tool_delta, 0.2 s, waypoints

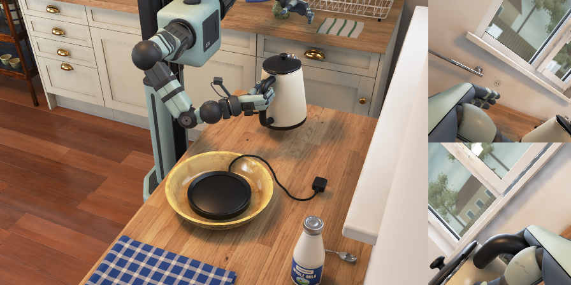R 154 737 1236, 69 -20 70, 70 -8 -71, 15, tips 14 3 104, 16 30 60, 4 31 56, -8 29 49. L 278 682 1643, -32 10 -94, -95 -5 32, 81, tips 13 10 103, 18 -89 104, 3 -89 105, -11 -90 102. Camera 951, -2 61 79, 100 3 0

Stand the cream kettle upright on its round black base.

R504499501500503500499t499503500i500500492m500506497r499505495 L500501499500500500500
